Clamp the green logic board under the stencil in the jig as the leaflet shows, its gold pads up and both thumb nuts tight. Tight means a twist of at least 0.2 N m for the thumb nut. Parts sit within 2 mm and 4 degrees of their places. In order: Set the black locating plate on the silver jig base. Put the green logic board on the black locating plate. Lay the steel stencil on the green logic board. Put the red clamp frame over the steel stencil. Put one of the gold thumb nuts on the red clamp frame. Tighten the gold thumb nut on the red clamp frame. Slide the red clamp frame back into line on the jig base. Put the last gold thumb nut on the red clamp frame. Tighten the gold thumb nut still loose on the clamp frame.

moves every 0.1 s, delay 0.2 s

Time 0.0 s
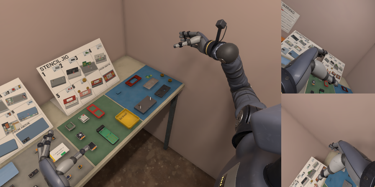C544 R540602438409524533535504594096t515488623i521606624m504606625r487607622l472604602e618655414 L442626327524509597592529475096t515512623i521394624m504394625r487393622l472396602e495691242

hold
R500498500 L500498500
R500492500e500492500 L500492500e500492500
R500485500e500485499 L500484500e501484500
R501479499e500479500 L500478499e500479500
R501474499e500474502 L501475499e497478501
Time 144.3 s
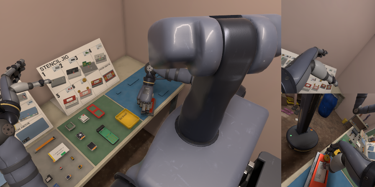C544 R507696421500600500470500405027t515526624i524567625m506567625r490540566l478540559e581642413 L409597375549509587582529450096t515512623i521394624m504394625r487393622l472396602e436662279

Ri499500500m500495500
Rt500503500i500501500m500499500
Rt500507498i499495498m500496498r500500499
Rt501514496i499490498m500493497r500500497l501500497
Ri499491498
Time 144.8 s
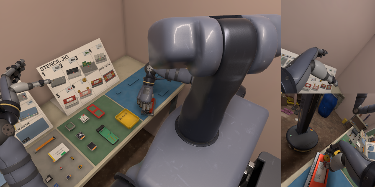C544 R507696421500600500470500405020t515530624i524565625m506563626r490540566l478540559e581642413 L409597375549509587582529450096t515512623i521394624m504394625r487393622l472396602e436662279

Rt502514495i499491497m500492496r500500497
Rr500500497l501500498
Rl501501498
Ri498492498m499493497r500500497l500500498
R501500500500511500500t503519494i498489497m499490496l500500498
R501500500500531500500t503521493r500501497l500500498
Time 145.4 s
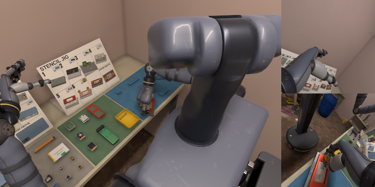C544 R507696421500600500470500405017t515531623i524564625m507562625r490540561l479540555e581642413 L408597375549509587582529450096t515512623i521394624m504394625r487393622l472396602e436662279

R501499500500533500500t505524491i498487496m500488495l500501498
R500499500500518500500t507527489i497486495m500486494r500501498l500501498
Rt509530488i497484495m499484493r500501499
Rr500501499l500501499
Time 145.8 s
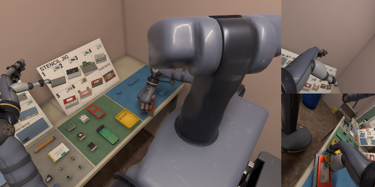C544 R507696421500600500440500420016t511531623i525563625m506563625r490541558l479540553e589640410 L409597375549509586582529450096t515512623i521394624m504394625r487393622l472396602e436662279

Rt510530487i496485494 L499500500
R500500500500508500500i495484494m500487494r499501499
R500500499500522500500
R499499500500524501500
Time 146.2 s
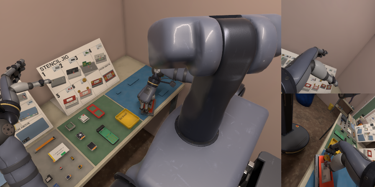C544 R507696421500600500437500422015t512532623i526562625m505560625r490542557l478541551e590640410 L409597375549509587582529450096t515512623i521394624m504394625r487393622l472396602e436662279

R498499501500513501500
R498500501t510529487i497485494m501485492r500501500
hold
hold
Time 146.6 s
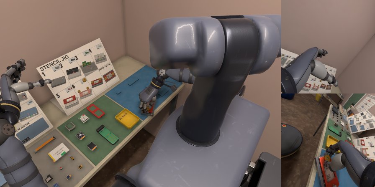C544 R507696420500600500419500441015t512532623i524562625m504562625r490542556l478542551e597638408 L409597375549509586582529450096t515512623i521394624m504394625r487393622l472396602e436662279

Rt505515495i498492497m500492497
Rt499500500i499500500m499500500r500499500
Rt500499500i499502500m499501500
Rt500498500i499503500m500502500
R500500501t501497500i500503500m500504500
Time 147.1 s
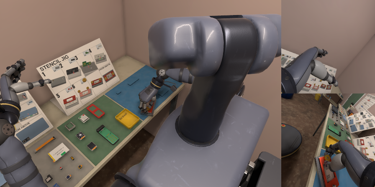C544 R507696420500600500419500441016t512531623i525562625m505563625r490543556l478542551e597637408 L409597375549509587582529450096t515512623i521394624m504394625r487393622l472396602e436662279

Rt501493500i500507500m500508500r500499502l500499501
Rt502492500i499509500m501507500r500498503l500500503
Rt502494501i499506500r500499506l500499503
Ri499502500l501497504
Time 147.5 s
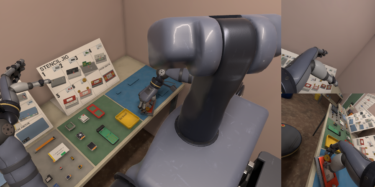C544 R507696421500600500419500442023t512528623i525566625m505566625r490542556l478542551e597637408 L408597375549509587582529450096t515512623i521394624m504394625r487393622l472396602e436662279

Rt501499501i500499500r500500503l501498505
Rt501500500m501500500r500500502l500500503
Rr500500502l500501503
Rr500500502
